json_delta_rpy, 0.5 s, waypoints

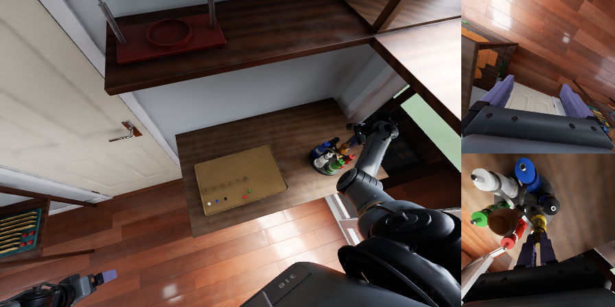R 232 -784 163, 0 0 -100, 82 -57 0, 14. L 301 438 252, 0 0 -100, 0 100 0, 94. Base. Head -31 66. Camera 211 -31 942, 35 -22 -91, -52 -85 0

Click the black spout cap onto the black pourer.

{"right": {"position": {"x": -0.1, "y": 0.1, "z": 6.1}, "rotation": {"roll": 0.0, "pitch": -0.1, "yaw": 0.0}, "grip": 0.27}, "left": {"position": {"x": 0.0, "y": -0.1, "z": -0.1}}, "head": {"pan": 0.1, "tilt": 0.0}}
